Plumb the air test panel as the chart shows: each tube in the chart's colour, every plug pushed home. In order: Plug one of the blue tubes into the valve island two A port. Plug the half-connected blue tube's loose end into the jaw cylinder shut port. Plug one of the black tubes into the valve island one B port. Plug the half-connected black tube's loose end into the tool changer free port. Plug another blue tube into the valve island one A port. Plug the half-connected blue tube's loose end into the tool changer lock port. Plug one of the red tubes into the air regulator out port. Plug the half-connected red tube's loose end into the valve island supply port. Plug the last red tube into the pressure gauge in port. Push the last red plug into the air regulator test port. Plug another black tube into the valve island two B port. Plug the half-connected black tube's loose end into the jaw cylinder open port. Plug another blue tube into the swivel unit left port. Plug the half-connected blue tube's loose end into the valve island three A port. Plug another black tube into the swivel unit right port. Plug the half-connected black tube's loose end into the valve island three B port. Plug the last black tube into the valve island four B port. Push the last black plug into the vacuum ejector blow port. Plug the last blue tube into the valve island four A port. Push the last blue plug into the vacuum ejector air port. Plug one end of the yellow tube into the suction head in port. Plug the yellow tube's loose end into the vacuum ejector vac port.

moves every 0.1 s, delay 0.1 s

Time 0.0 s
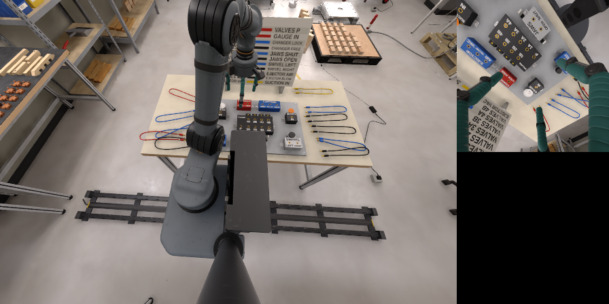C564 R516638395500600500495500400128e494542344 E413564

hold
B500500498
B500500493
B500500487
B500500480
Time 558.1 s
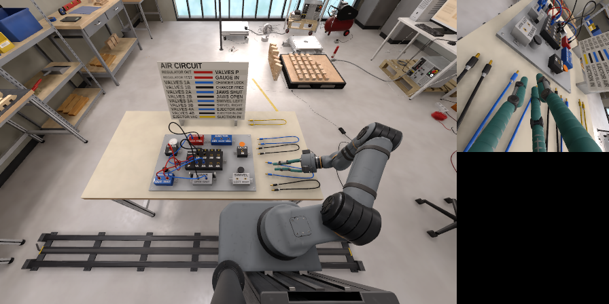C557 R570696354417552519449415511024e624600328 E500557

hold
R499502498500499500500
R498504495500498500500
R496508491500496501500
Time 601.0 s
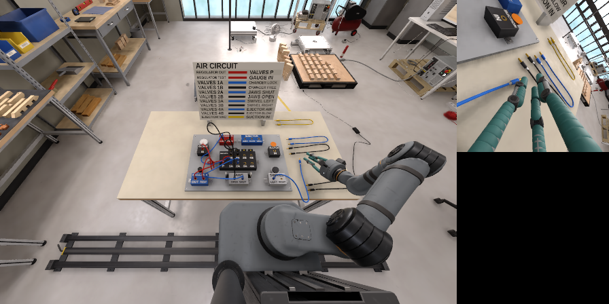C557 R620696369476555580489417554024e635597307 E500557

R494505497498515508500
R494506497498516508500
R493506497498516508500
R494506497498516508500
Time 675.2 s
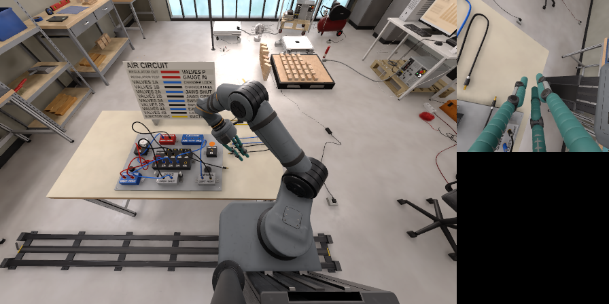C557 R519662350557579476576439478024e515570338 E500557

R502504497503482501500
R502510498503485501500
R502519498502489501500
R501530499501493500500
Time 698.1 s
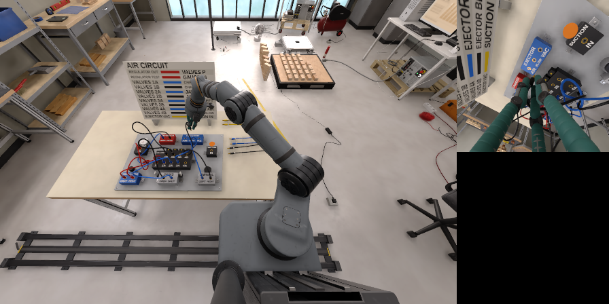C557 R446665402466593511589535470015e511587351 E500557

R505500500 B500505500
R507500500 B500507500
R509499501 B500509500
R510500500 B500510500
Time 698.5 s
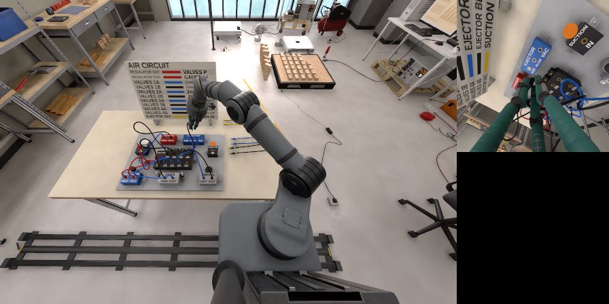C557 R449665402466593511589536470015e513586351 E500557

R511500499 B500511500
R513500500 B500512500
R514500500e511502499 B500513500
R514500500e512502498 B501514500
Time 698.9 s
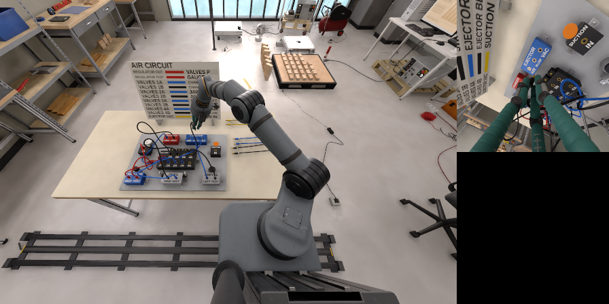C557 R455665402466593511589536470015e518585350 E500557

R515500499e512496497 B501515500
R515500500e512494497 B500516500
R516500499e512497498 B500516500
R516499499 B500516500
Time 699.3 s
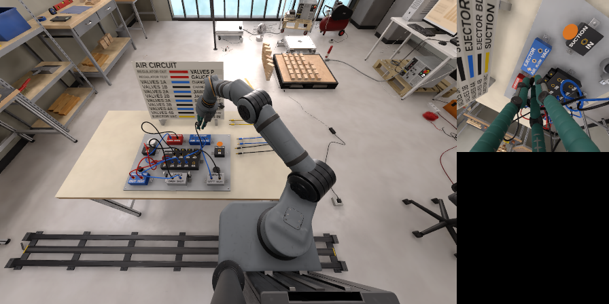C557 R460665402466593511588536470015e522584349 E500557

R518500500 B500517500
R517500500 B500517500
R516500500 B500516500
R516500499 B500516500
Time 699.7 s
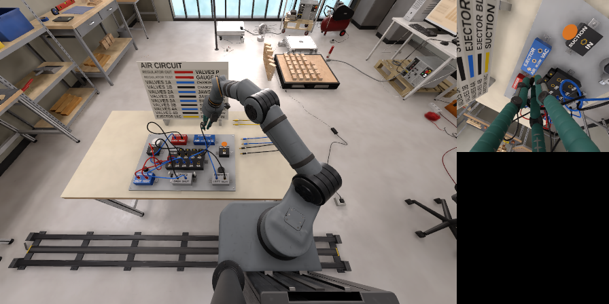C557 R469665402466593511589536470015e528582348 E500557

R517500500 B500516500
R515500500 B500515500
R514500500 B500514500
R513500500 B500513500
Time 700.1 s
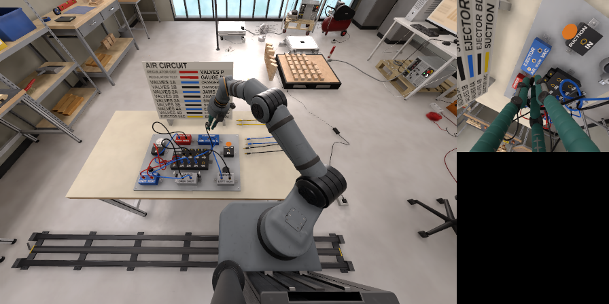C557 R475665402466593511589536470015e533581347 E500557

R513500500 B500512500
R511500499 B500511500
R510500500 B500509500
R508500500 B501508500
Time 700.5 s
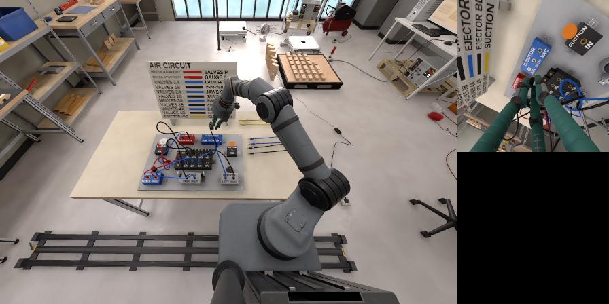C557 R480665402466593511589536470015e536580346 E500557

R507500500 B501507500
R506500501 B499505500
R504499499 B499504500
hold
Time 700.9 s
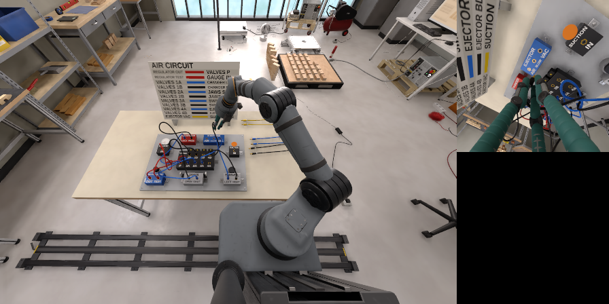C557 R483665401466594510589535470015e539579345 E500557

hold
R500501501
hold
hold
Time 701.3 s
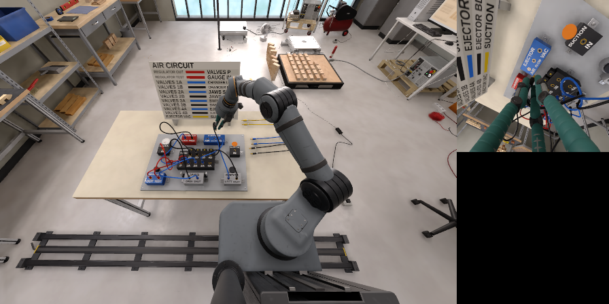C557 R484665401466594511589535470015e539579345 E500557

hold
hold
hold
hold
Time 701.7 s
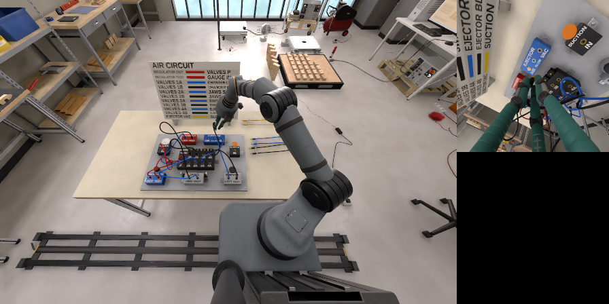C557 R484665402466593511589535470015e539579346 E500557

hold
R504499499500499499500
R510497498499499497500
R519495497498498495500
R526493495498496492500
R533491494497495490500
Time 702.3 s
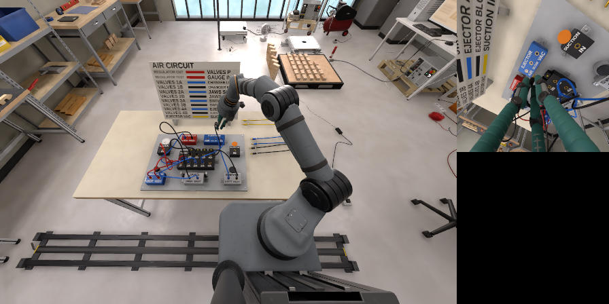C557 R490663401471595509591530472015e541576345 E500557

R539490493496495488500
R541490492496495487500
R540491491496494486500
R538494489496494486500
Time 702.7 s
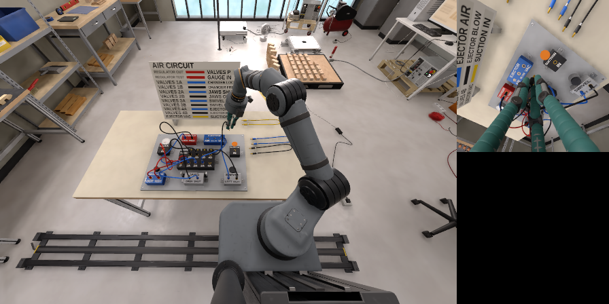C557 R504660398485599503596516477015e543572345 E500557

R534497486496495485500
R531502482497495483500
R528506479498494482500
R524509476498494482500e489501490
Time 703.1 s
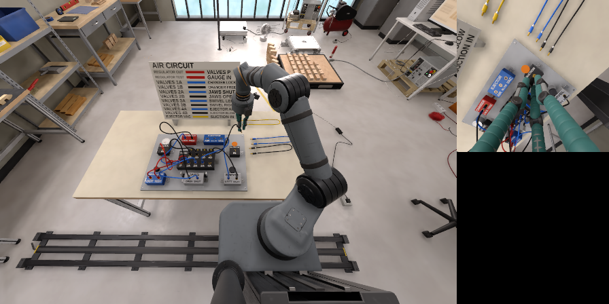C557 R521659391509600498599491486015e541567343 E500557

R524511474498495482500
R523513475498495482500
R522514477498495483500
R519518481498496486500
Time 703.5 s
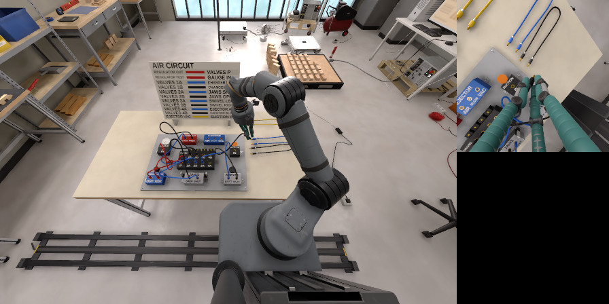C557 R530663382531595498595469493015e537568340 E500557

R516522485499498490500
R512527490500499494500
R510531495500499497500
R507533499
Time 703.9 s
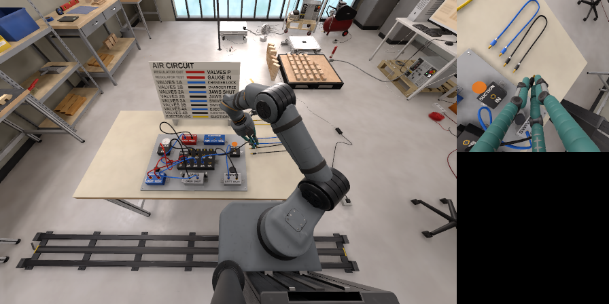C557 R537672375546589498588453497015e533573339 E500557

R506533501e501523506
R505530504
R503525509
R499519518
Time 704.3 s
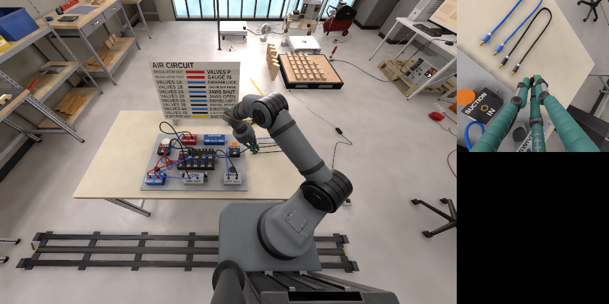C557 R540686375548588498588452498015e532582342 E500557

R495513526
R492507532
R491503536
R488501536
